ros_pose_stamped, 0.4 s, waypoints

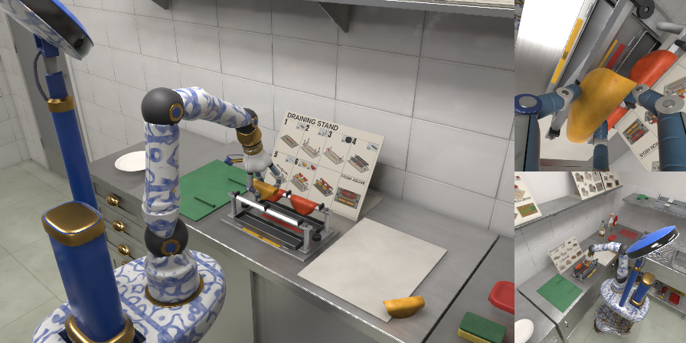R 457 16 1067, 23 -5 -97, 97 3 23, 49, tips 0 -34 147, 27 17 146, -27 17 147. Base. Camera -490 -858 1816, 64 61 -47, 67 -74 -4
pose: {position: {x: 0.4574, y: 0.0164, z: 1.0670}, orientation: {x: 0.694, y: 0.710, z: 0.064, w: 0.101}}
gripper: {position: 0.0491}
thumb: {thumb_x: 0.0000, thumb_y: -0.0336, thumb_z: 0.1466}
index: {index_x: 0.0273, index_y: 0.0173, index_z: 0.1463}
middle: {middle_x: -0.0269, middle_y: 0.0169, middle_z: 0.1465}
base: {forward: 0.0000, left: 0.0000, turn_left: 0.000}

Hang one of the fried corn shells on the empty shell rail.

pose: {position: {x: 0.4510, y: 0.0620, z: 1.0470}, orientation: {x: 0.694, y: 0.712, z: 0.061, w: 0.090}}
gripper: {position: 0.0466}
thumb: {thumb_x: 0.0000, thumb_y: -0.0319, thumb_z: 0.1461}
index: {index_x: 0.0280, index_y: 0.0163, index_z: 0.1460}
middle: {middle_x: -0.0276, middle_y: 0.0160, middle_z: 0.1462}
base: {forward: -0.0001, left: 0.0003, turn_left: 0.000}
